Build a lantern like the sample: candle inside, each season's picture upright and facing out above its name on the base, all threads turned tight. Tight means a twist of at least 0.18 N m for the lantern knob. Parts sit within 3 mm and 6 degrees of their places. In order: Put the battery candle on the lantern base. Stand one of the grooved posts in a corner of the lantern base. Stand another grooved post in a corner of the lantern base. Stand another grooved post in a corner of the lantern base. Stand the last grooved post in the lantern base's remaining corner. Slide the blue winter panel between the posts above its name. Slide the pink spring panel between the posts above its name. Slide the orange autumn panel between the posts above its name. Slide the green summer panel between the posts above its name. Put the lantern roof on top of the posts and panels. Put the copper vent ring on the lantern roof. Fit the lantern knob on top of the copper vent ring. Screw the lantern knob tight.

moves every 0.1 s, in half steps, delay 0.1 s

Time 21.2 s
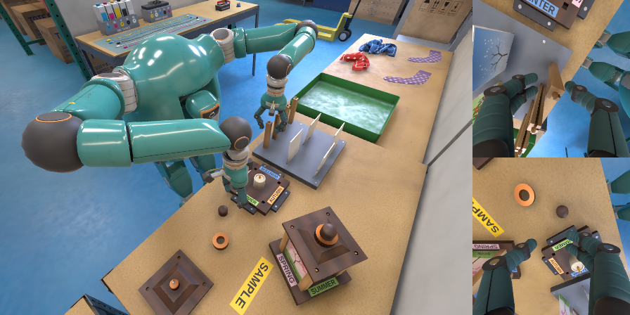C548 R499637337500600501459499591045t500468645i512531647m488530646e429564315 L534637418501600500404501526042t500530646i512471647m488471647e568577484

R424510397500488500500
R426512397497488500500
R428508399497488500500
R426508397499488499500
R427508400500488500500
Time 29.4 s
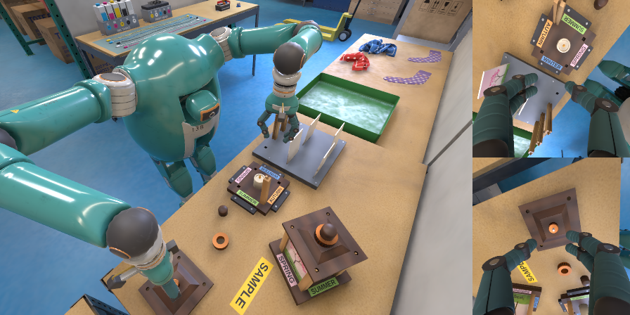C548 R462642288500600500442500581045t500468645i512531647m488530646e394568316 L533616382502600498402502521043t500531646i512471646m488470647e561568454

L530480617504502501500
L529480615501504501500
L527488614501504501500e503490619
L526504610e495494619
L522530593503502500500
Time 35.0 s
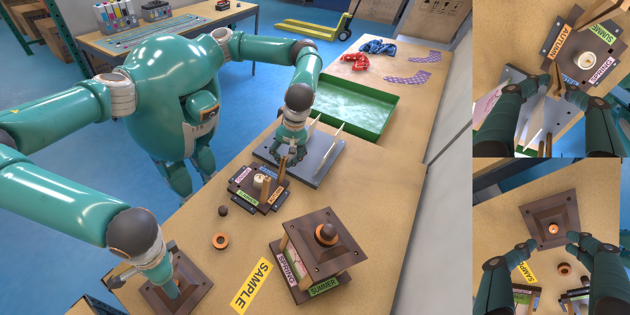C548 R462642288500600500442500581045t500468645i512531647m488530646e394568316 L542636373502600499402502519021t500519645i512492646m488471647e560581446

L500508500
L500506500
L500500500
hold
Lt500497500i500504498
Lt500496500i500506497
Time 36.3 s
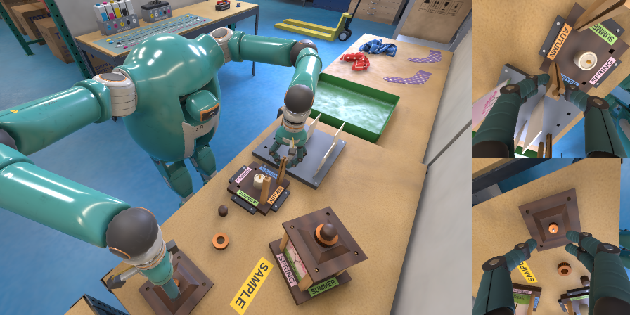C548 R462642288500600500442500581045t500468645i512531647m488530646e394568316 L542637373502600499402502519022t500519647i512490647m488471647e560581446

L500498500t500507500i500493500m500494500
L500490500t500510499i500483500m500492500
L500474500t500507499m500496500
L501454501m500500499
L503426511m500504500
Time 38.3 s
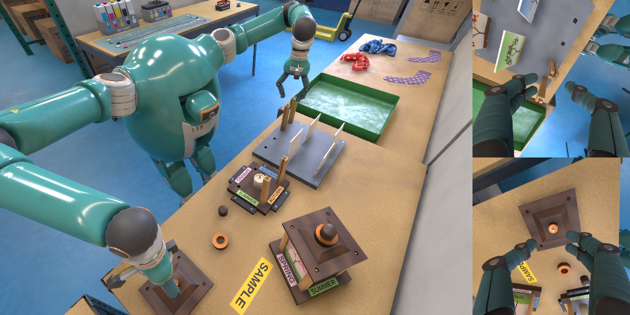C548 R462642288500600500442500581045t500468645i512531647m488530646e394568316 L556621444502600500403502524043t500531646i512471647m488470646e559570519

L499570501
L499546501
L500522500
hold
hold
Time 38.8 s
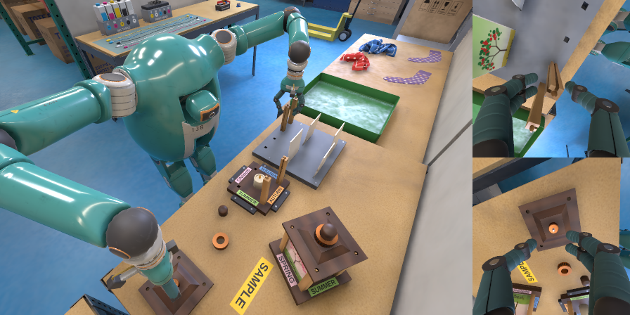C548 R462642288500600500442500581045t500468645i512531647m488530646e394568316 L556637445501600500403501524043t500531646i512471647m488470646e559575520

Lt500497500i500503500
Lt500488500i500507501
Lt500488500i500507501
Lt500490500i500508501
Li500509500
Lt500498500i500510499
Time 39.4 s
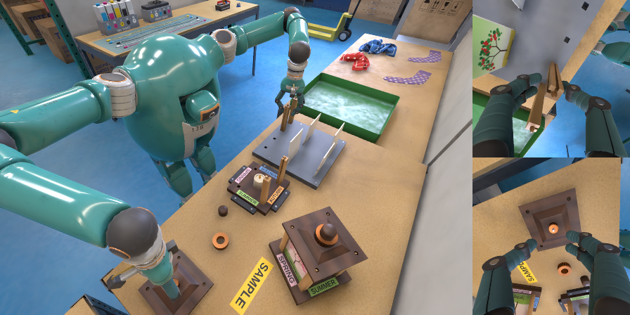C548 R462642288500600500442500581045t500468645i512531647m488530646e394568316 L556637445501600500403501524028t500519646i512478648m488470646e559575520

Li500511498
Li500510498
Li500511497
Li500512496
Lt500497498i500513495
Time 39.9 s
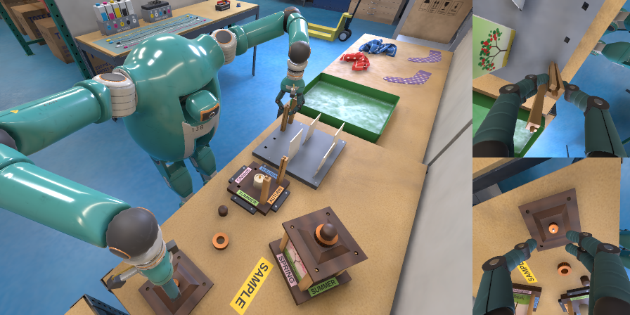C548 R462642288500600500442500581045t500468645i512531647m488530646e394568316 L556637445501600500403501524022t500519646i512489647m488470646e559575520

Lt500494497i500513494
L500498500t500491496i500514493
L500480500t500488496
L497460494500498500500e498482496
L478454468500482500500e513484466
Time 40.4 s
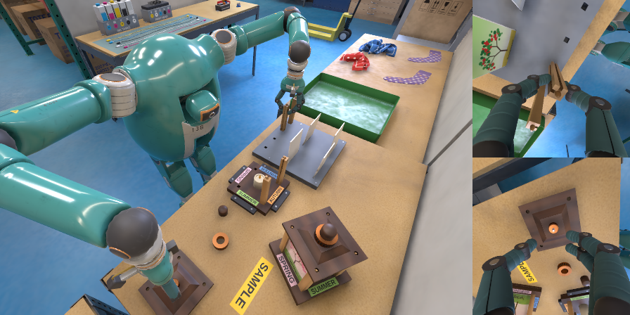C548 R462642288500600500442500581045t500468645i512531647m488530646e394568316 L556635445501600500403501524022t500520645i512492646m488470646e559574520

L457458438500462500500e529494428
L441474411501448501500e540504394
L431488396500440500500e536506372
L425502393500436500500e526506359
L425500393500434500500e512500360
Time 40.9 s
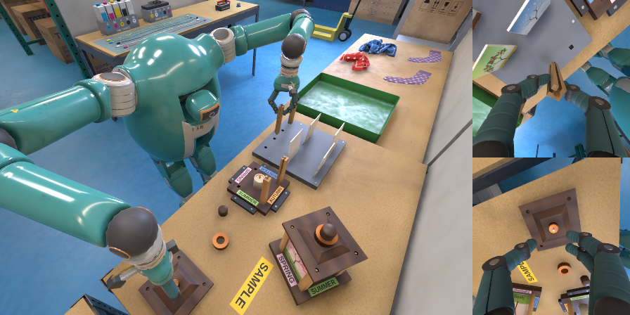C548 R462642288500600500442500581045t500468645i512531647m488530646e394568316 L544627428501600500401501489021t500519645i512492646m488470646e566573499

L426498392499434501500e498496360
L426498392499434501500e484492363
L425498393499434499500
L426498394499434499500
L428500393497434500500
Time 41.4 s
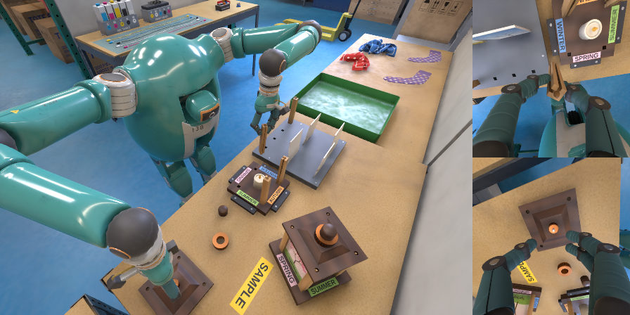C548 R462642288500600500442500581045t500468645i512531647m488530646e394568316 L524626399501600501425501434021t500519645i512492646m488470646e564571461

L428500393499436501500
L429502397499438501500
L435510406499444499500
L460526440499464499500
L484536476497484500500
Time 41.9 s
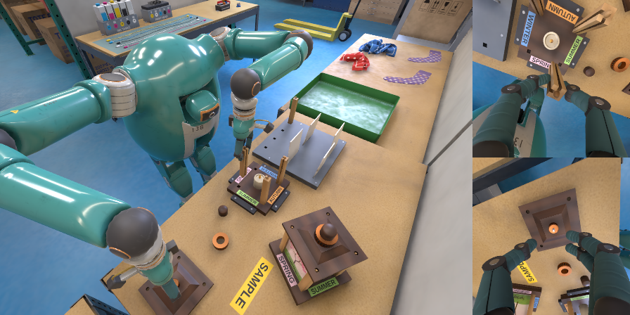C548 R462642288500600500442500581045t500468645i512531647m488530646e394568316 L505627371501600501473501404021t500519645i512492646m488470646e548570431

L500528497
hold
hold
hold
hold
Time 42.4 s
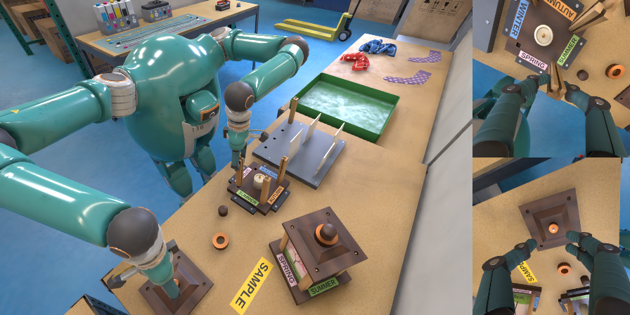C548 R462642288500600500442500581045t500468645i512531647m488530646e394568316 L503632368501600500480500402021t500519645i512492646m488470646e546573429

L499504501
L496508504
L496510504500500497500
L497510503
L499512501
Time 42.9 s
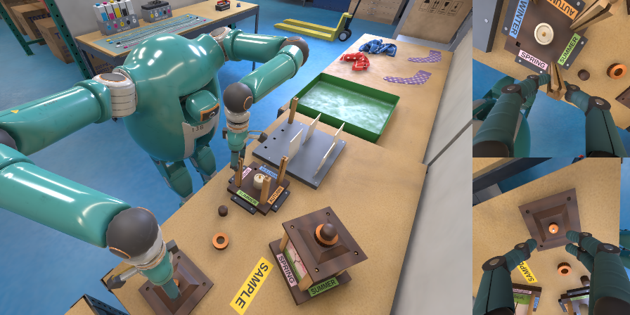C548 R462642288500600500442500581045t500468645i512531647m488530646e394568316 L502634368501600500480500402021t500519645i512492646m488470646e546573429

L500512500
L500512500
L500512500
L500512500
hold
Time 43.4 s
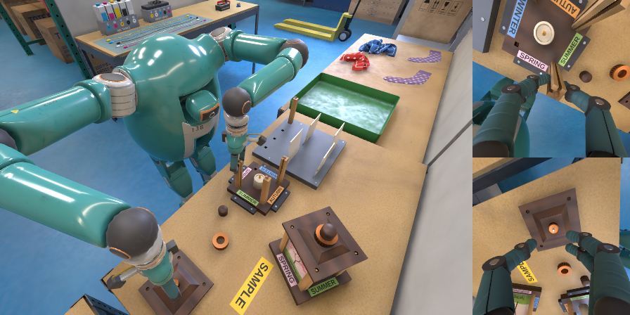C548 R462642288500600500442500581045t500468645i512531647m488530646e394568316 L502637369502600500480500402021t500519645i512492646m488470646e546575428

L500500500
hold
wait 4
Lt500498500i500502499
L500500500500498500500t500499500i500501500
Lt500500499i500501500
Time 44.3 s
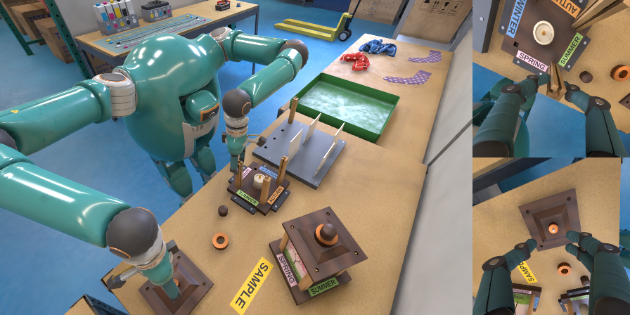C548 R462642288500600500442500581045t500468645i512531647m488530646e394568316 L502637368502600499480500402022t500520646i512491646m488470646e546575428

Lt500501500i500499500m500498500
Lt500503500i500498499m500496500
Lt500504500i500497499m500495500
L500494500t500509500i500486500m500492500
L500478500500498500500i500482500m500495500
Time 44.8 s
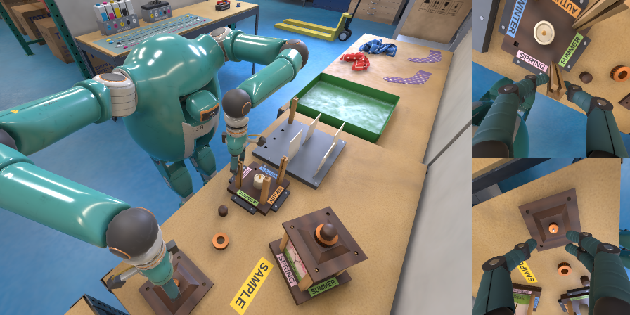C548 R462642288500600500442500581045t500468645i512531647m488530646e394568316 L502637368502600499480500402028t500523646i512489646m488467646e546575428

L501458501m500499500
L503426503500502500500i500492500m500503500
L507404510500506500500m500506500
L529412539500520500500m500507500
L550438572501536501500
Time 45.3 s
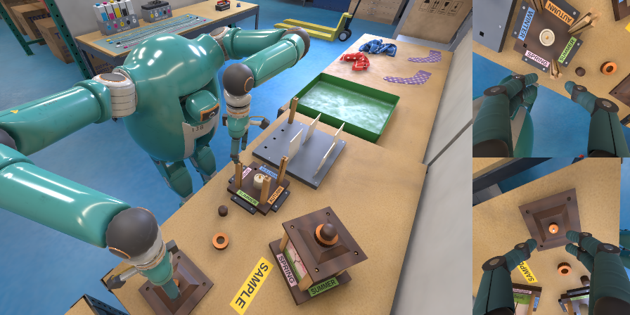C548 R462642288500600500442500581045t500468645i512531647m488530646e394568316 L503622369502600499479500402045t500530646i512472646m488466646e546567430

L566466593501548501500
L573484600501552501500
L572492601501554501500
L572492601503554500500
L572492601501554499500
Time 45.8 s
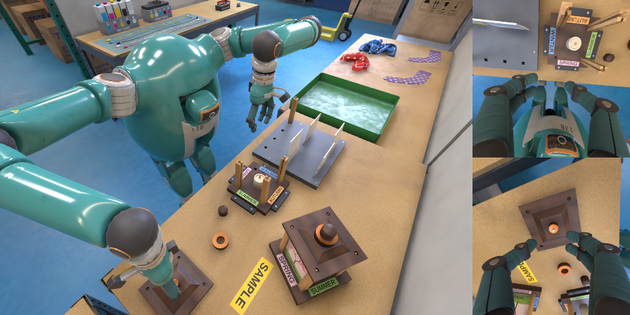C548 R462642288500600500442500581045t500468645i512531647m488530646e394568316 L520613393501600499441500419042t500530646i512471646m488471646e561566455

L572492601501554499500
L572492601503554500500
L572492601503552500500e503506627
L572492601501552501500e491502629
L572490601500554500500e479502626
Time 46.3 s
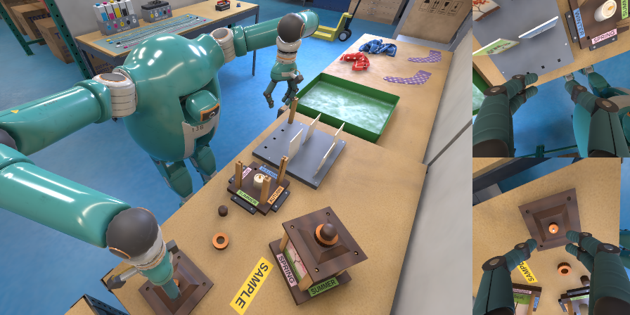C548 R462642288500600500442500581045t500468645i512531647m488530646e394568316 L541611423501600499408501461042t500530646i512471646m488471646e567570488

L575492601501556499500e469502623
L573494600501554499500e458494614
L571506597500552500500
L566524590500548500500
L551552571501538499500
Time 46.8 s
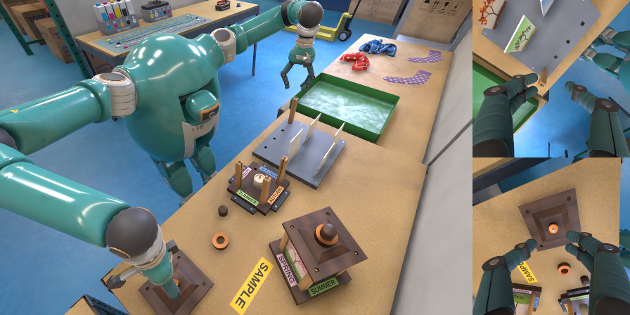C548 R462642288500600500442500581045t500468645i512531647m488530646e394568316 L561611450501600499400501509042t500530646i512471646m488471646e557569521

L532578547501526499500
L516594524501514499500
L506594508
L500576500
L499552499
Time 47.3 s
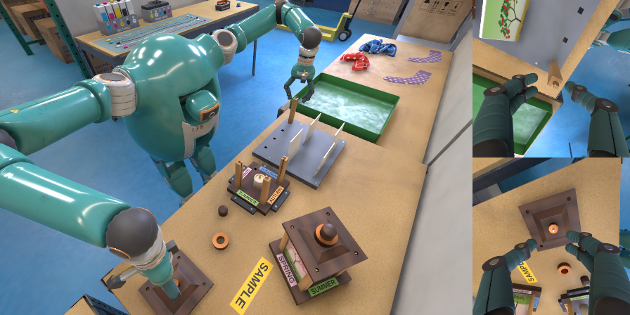C548 R462642288500600500442500581045t500468645i512531647m488530646e394568316 L567632459501600500403501525042t500530646i512471646m488471646e550570532

L499528499
hold
hold
hold
Lt500487500i500506502
Li500507502
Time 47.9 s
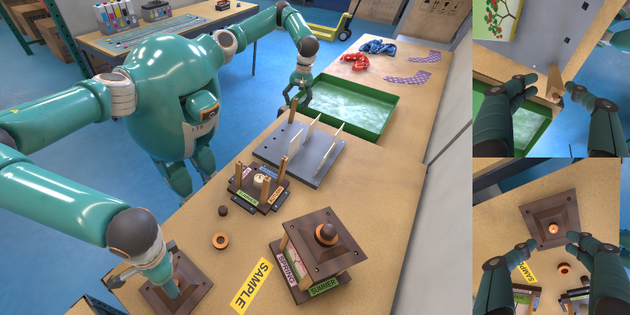C548 R462642288500600500442500581045t500468645i512531647m488530646e394568316 L567637459501600500403501525042t500530646i512471646m488471646e551572532

Li500508501
Li500510499
Li500511499
Li500511498
Li500511498
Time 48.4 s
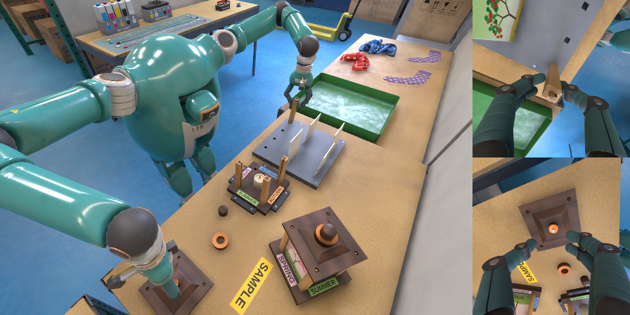C548 R462642288500600500442500581045t500468645i512531647m488530646e394568316 L567637459501600500403501525024t500518646i512483648m488471646e551572532

Li500511497
Lt500499499i500511497
Lt500497498i500512496
Lt500494498i500513495
Lt500491497i500514493
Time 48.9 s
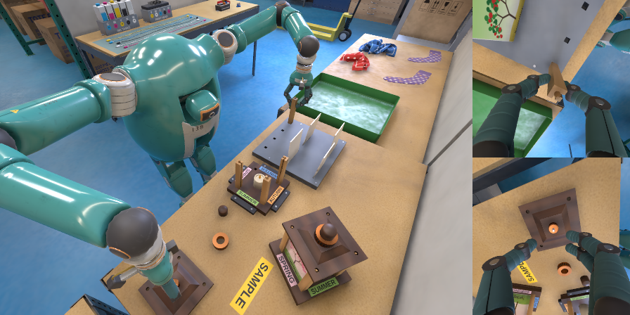C548 R462642288500600500442500581045t500468645i512531647m488530646e394568316 L567637459501600500403501525022t500521646i512492647m488471646e551572532

L500498500t500488496
L500482500
L500464497500498500500
L488454481500478500500
L475456462501452501500
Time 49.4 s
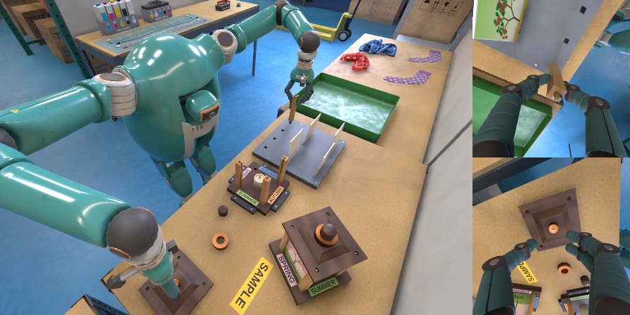C548 R462642288500600500442500581045t500468645i512531647m488530646e394568316 L567632458501600500403501522021t500519646i512492646m488471646e551571532

L465470444501430501500e536510454
L456490433500418500500e541514439
L451498429500412500500e543520428
L453500431499410501500e539518424
L454502429499410501500e535514420
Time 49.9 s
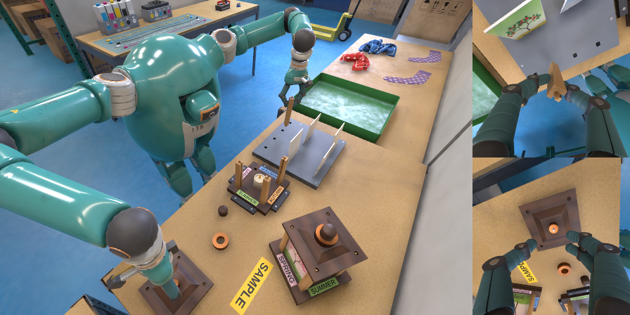C548 R462642288500600500442500581045t500468645i512531647m488530646e394568316 L557627444502600500407501463021t500519646i512492646m488471646e560574519

L454498429500410500500e530508416
L454498429500410500500e525506413
L453500431500410500500e519504410
L453498431500410500500e512498412
L453500431499408501500
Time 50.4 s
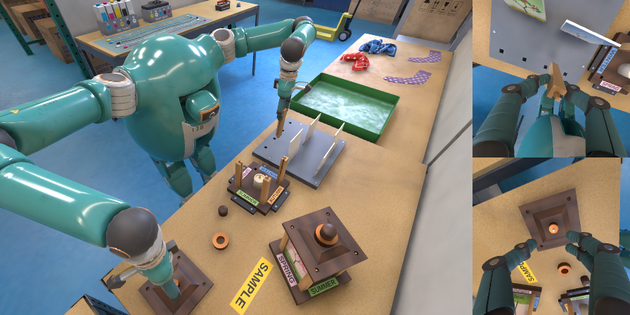C548 R462642288500600500442500581045t500468645i512531647m488530646e394568316 L543627423501600500472501404021t500519646i512492646m488471646e568577495

L454500429499408501500
L454500429500410500500
L454500429500410500500
L454500429500410500500
L454500432500410500500
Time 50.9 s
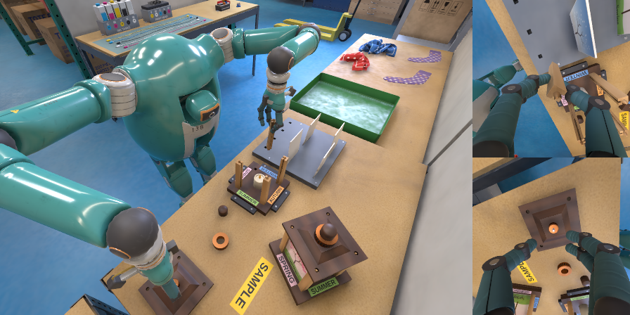C548 R462642288500600500442500581045t500468645i512531647m488530646e394568316 L531627404500600500553500415021t500519646i512492646m488471646e567576471

L454500432500410500500
L456504433500414500500e471484426
L460512440499424499500
L475526462499452499500
L491536486500480500500
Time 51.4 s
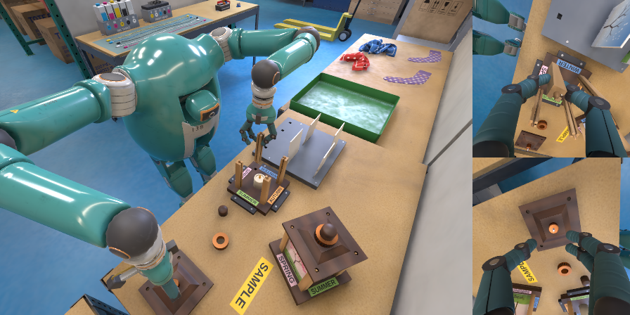C548 R462642288500600500442500581045t500468645i512531647m488530646e394568316 L519629387501600500596499473021t500519646i512492646m488471646e560573451

L501524499
L501508501
hold
hold
L500500500
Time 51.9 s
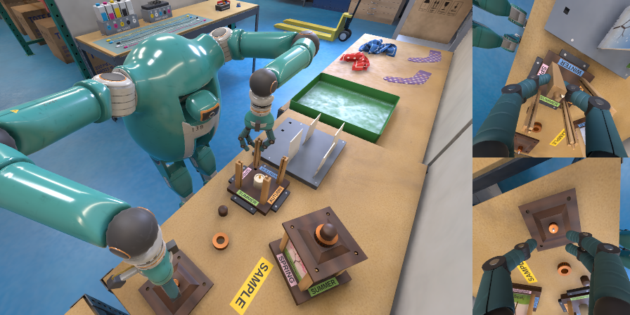C548 R462642288500600500442500581045t500468645i512531647m488530646e394568316 L519633386500600501597500478021t500519646i512492646m488471646e560575448

L499504499500498500500
L497508497501496499500
L497510497501496499500
L499510499
L500512500
L500512500
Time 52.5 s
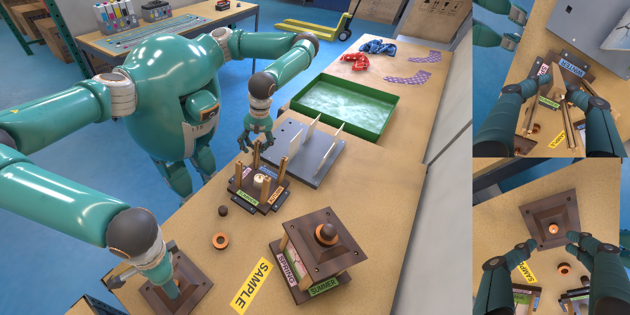C548 R462642288500600500442500581045t500468645i512531647m488530646e394568316 L518635386501600501598499480021t500519646i512492646m488471646e560576447

L500512500
L500512500
L500510500
hold
L500500500t500497500i500503499
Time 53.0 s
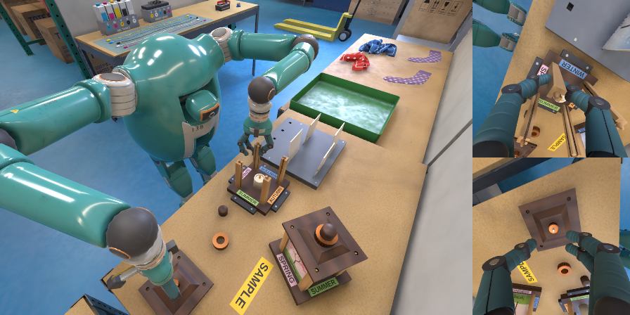C548 R462642288500600500442500581045t500468645i512531647m488530646e394568316 L518638386501600501598499480021t500519646i512492646m488471646e560578447

Lt500496500i500504498
Lt500494499i500506497
Lt500491498i500509495
Lt500490497i500512494
Lt500489497i500514494
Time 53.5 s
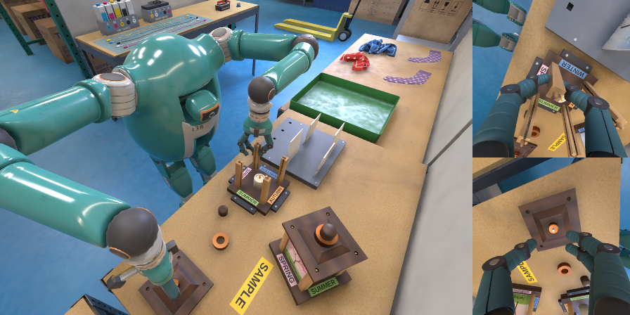C548 R462642288500600500442500581045t500468645i512531647m488530646e394568316 L518638386501600501598499480021t500519646i512491646m488471646e560578447

Lt500490496i500512495
Lt500496499i500506498
Lt500501500i500500499
L500500500500498500500t500503500i500499500m500498500
Lt500504500i500497500m500496500
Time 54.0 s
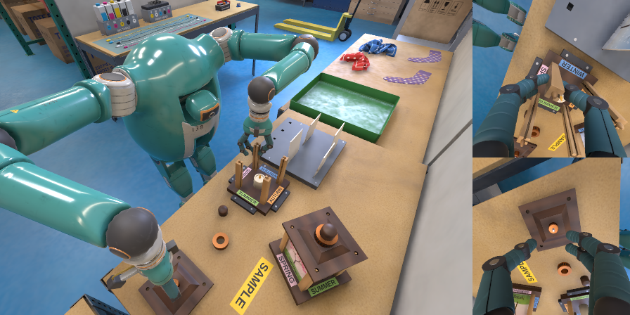C548 R462642288500600500442500581045t500468645i512531647m488530646e394568316 L518638386501600501598499480021t500518646i512489647m488471646e560578447

Lt500504500i500497500
L500498500m500499500
L500484500t500503500i500491500m500503500
L500466500t500501499m500505500
L501438501i500493500m500507500
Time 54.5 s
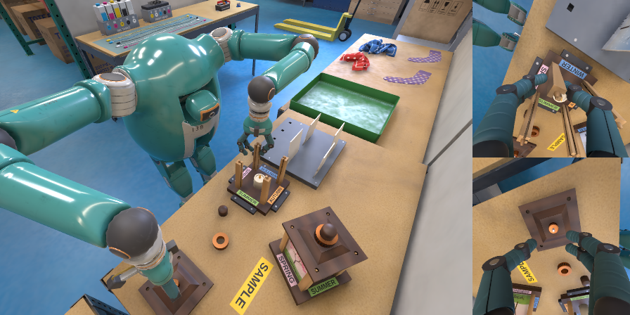C548 R462642288500600500442500581045t500468645i512531647m488530646e394568316 L518637386501600501598499481030t500523646i512485646m488468646e560577447

L506410503m500507500
L531414513500510500500m500506500
L569440529500526500500
L599474544500534500500
L609498551500538500500
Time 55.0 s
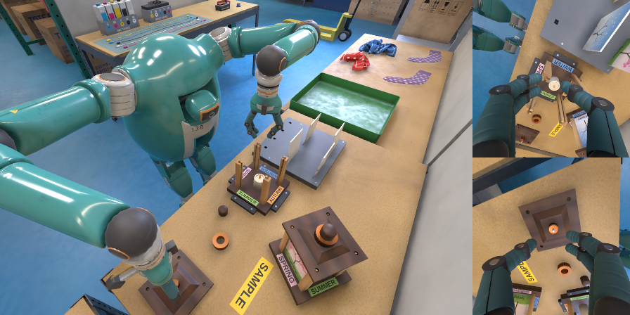C548 R462642288500600500442500581045t500468645i512531647m488530646e394568316 L525618389501600501596499472029t500524645i512478647m488477646e561568454

L609514551501538501500
L606518548500538500500
L586536540500532500500
L559556528500522500500
L530566515500512500500
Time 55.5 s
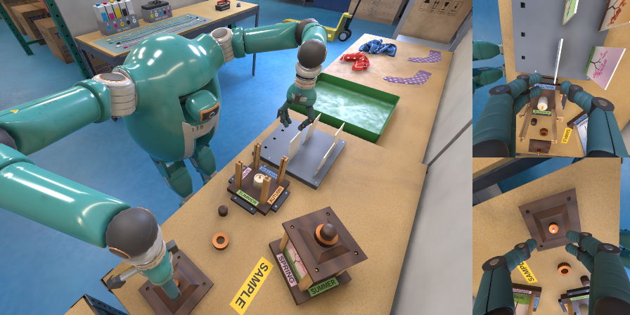C548 R462642288500600500442500581045t500468645i512531647m488530646e394568316 L553621402500600500582500442029t500524645i512478647m488478646e567574474

L511564505
L501556501
L499546499
L499530499
hold
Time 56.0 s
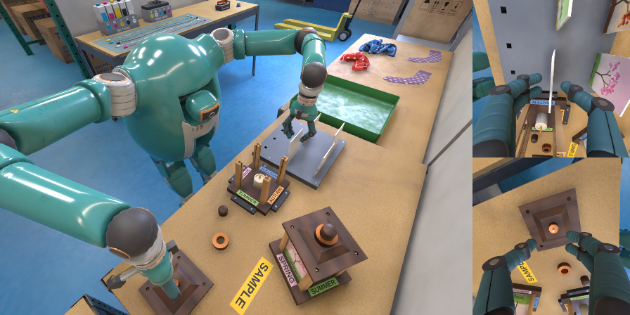C548 R462642288500600500442500581045t500468645i512531647m488530646e394568316 L557636404500600501579500438029t500524645i512478647m488478646e569582477

hold
hold
Lt500495500i500505500m500504500
L501500501
Lt500495500i500505500m500505500
L500500500500502500500t500495500i500505500m500505500
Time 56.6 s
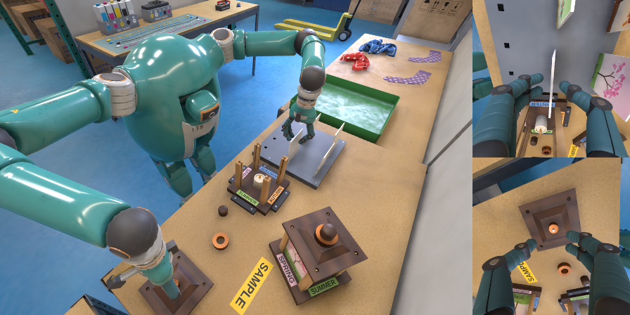C548 R462642288500600500442500581045t500468645i512531647m488530646e394568316 L557639404500600500579500438023t500520645i512481647m488480646e569582477

Lt500495500i500505500m500504500
Lt500495500i500505500m500505500
Lt500495500i500505500m500505500
Lt500495500i500505500m500505500
Lt500495500i500505500m500505500
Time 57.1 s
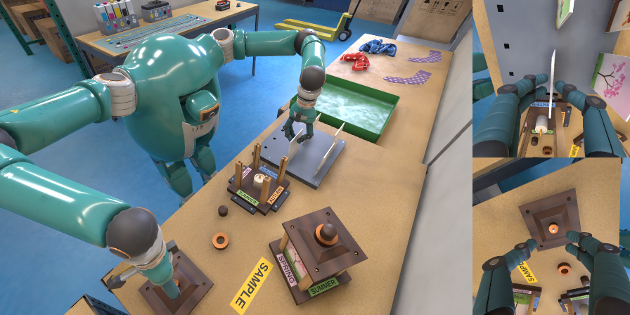C548 R462642288500600500442500581045t500468645i512531647m488530646e394568316 L557639404501600500578500438010t500514645i512487647m488486646e569582477

Lt500495500i500505500m500505500
Lt500495500i500505500m500505500
Lt500501500i500501500m500505500
Lt500496498i500504498m500503499
Lt500490495i500508496m500506497
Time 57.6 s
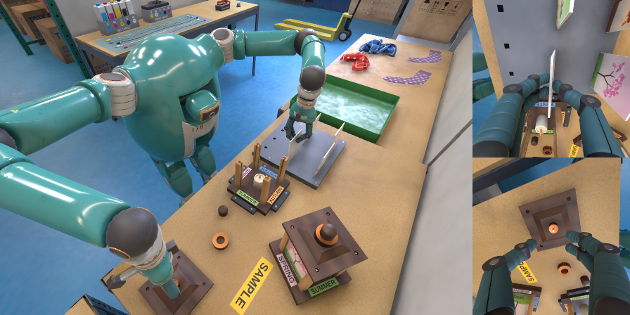C548 R462642288500600500442500581045t500468645i512531647m488530646e394568316 L557638404501600500578500438000t500509646i512492648m488492647e569582477

Lt500485493i500510495m500508495
hold
L500496500i500510496m500509496
L500480500
L499456499500504500500
L485430486500524500500
